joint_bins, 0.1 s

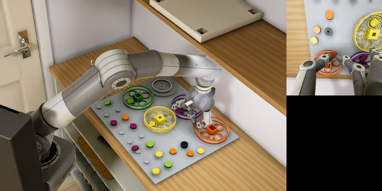R joints 69 39 33 83 -44 77 -112, 485 -449 86, -1 1 -100, 51 86 0, 6, tips 0 -15 175, 30 111 168, 0 14 177, -30 111 167. Torso joints 693. Base. Camera -702 -698 1283, 69 28 -67, 41 -91 4

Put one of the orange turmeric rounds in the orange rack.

129 134 131 121 122 131 128 0 128 128 128 128 128 128 128 128 128 128 128 128 128 128 128 128
